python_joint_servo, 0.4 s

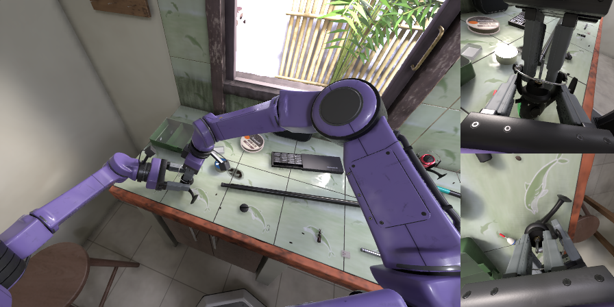R joints 111 2 44 77 137 45 144, 529 66 76, -2 38 -92, -90 40 18, 21. L joints 54 43 106 76 120 70 -111, 529 80 55, -9 -92 -38, -100 8 4, 62. Torso joints 706. Base. Head -9 50. Camera 126 -11 657, 63 -10 -77, -15 -99 0
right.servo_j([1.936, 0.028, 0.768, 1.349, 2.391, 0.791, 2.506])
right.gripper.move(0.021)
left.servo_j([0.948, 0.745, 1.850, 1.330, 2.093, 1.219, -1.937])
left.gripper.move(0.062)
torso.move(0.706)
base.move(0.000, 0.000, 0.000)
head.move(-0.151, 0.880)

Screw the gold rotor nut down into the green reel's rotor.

right.servo_j([1.938, 0.027, 0.769, 1.349, 2.391, 0.794, 2.506])
right.gripper.move(0.014)
left.servo_j([0.949, 0.745, 1.848, 1.330, 2.090, 1.216, -1.934])
left.gripper.move(0.052)
